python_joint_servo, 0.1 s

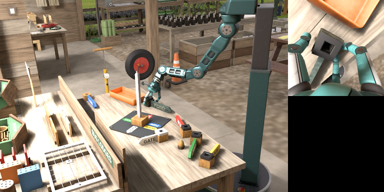R joints 7 26 67 35 -69 98, 604 -17 32, 22 -12 -97, -45 -89 1, 65, tips 0 -80 152, 19 11 153, -19 11 153. Torso joints 636. Base. Camera -121 1880 892, 36 -86 -38, -93 -37 -5
arm.servo_j([0.120, 0.453, 1.166, 0.612, -1.199, 1.718])
arm.gripper.move(0.065)
arm.move_thumb(0.000, -0.080, 0.152)
arm.move_index(0.019, 0.011, 0.153)
arm.move_middle(-0.019, 0.011, 0.153)
torso.move(0.636)
base.move(0.000, 0.000, 0.000)

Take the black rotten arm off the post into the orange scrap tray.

arm.servo_j([0.117, 0.457, 1.141, 0.616, -1.179, 1.707])
arm.move_thumb(0.000, -0.080, 0.153)
arm.move_index(0.018, 0.011, 0.153)
